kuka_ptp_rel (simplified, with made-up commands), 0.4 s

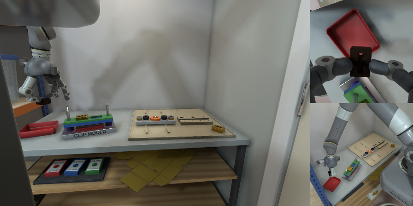R joints -2 51 22 107 -36 21 61, 566 223 143, 9 17 -98, 92 -38 2, 24, tips 0 -26 158, 30 95 177, 0 21 160, -30 95 176. Torso joints 995. Camera -124 -149 292, 96 -14 -25, -15 -99 1

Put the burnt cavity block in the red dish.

PTP_REL {A1 -9.92, A2 6.18, A3 -7.22, A4 -5.42, A5 2.96, A6 -3.65, A7 12.93}
GRIP(8.6)
SET_torso({t1 1.1})
